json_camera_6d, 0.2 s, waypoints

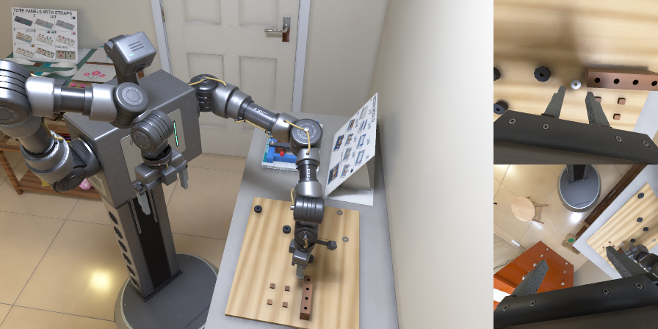R -205 80 1084, 1 74 67, 70 -49 52, 110. L 182 340 1421, 1 74 68, -36 63 -69, 38. Base. Camera 1282, -1 -74 -67
{"right": {"position": [-0.205, 0.080, 1.084], "rotation": [-0.713, -0.467, 0.524, 0.702, -0.487, 0.520], "gripper": 0.110}, "left": {"position": [0.182, 0.340, 1.421], "rotation": [0.934, 0.233, -0.272, -0.358, 0.634, -0.685], "gripper": 0.038}, "base": [0.000, 0.000, 0.000]}

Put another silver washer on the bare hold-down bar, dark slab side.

{"right": {"position": [-0.205, 0.080, 1.084], "rotation": [-0.713, -0.467, 0.524, 0.702, -0.487, 0.520], "gripper": 0.110}, "left": {"position": [0.182, 0.366, 1.446], "rotation": [0.937, 0.226, -0.265, -0.348, 0.637, -0.688], "gripper": 0.039}, "base": [0.000, 0.000, 0.001]}
